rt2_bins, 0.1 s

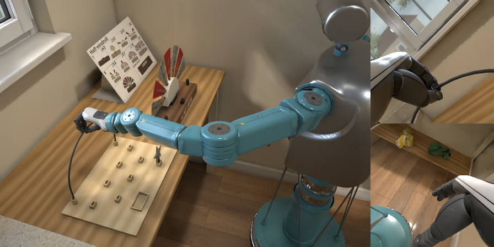R 224 -82 693, -36 19 -91, 92 26 -30, 96, tips 15 -12 123, 21 106 124, 4 106 125. L 659 626 1047, 57 22 -79, -73 -29 -61, 0, tips 16 -40 124, 21 -49 121, 4 -50 122. Base. Camera -111 1015 1736, 49 -58 -65, -78 -63 -2

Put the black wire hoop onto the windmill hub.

0 128 128 128 128 128 128 0 128 128 128 128 128 128 128 128 128 122 124 135 128 128 128 254 128 128 128 128 128 128 128 128 128 128 128 128
